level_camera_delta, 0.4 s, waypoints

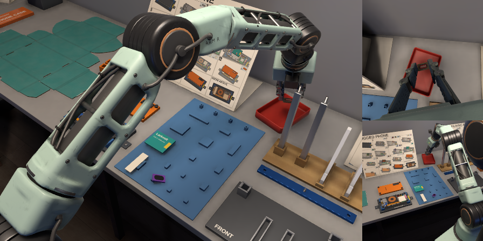R 319 593 746, 23 89 38, 94 -11 -32, 31. Base. Camera 671, 1 68 73, 100 -1 0

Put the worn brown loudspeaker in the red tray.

R516508505502504498494 B500500500
